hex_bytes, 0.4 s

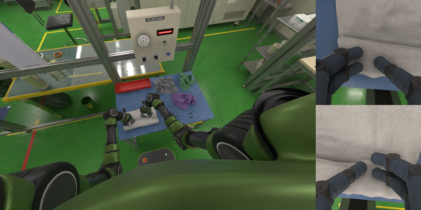R -93 881 357, 2 100 -7, 90 2 44, 5, tips 0 -11 144, 12 12 145, -12 11 145. L -238 876 290, -1 100 0, 97 1 23, 14, tips 0 16 145, 12 -16 147, -12 -14 146. Base. Camera 1734, 0 88 47, 100 0 0

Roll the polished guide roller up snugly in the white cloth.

7187A975A7E5871953E38800781831800850828800851828800800800800800800E05800800800800800800800800800800800800
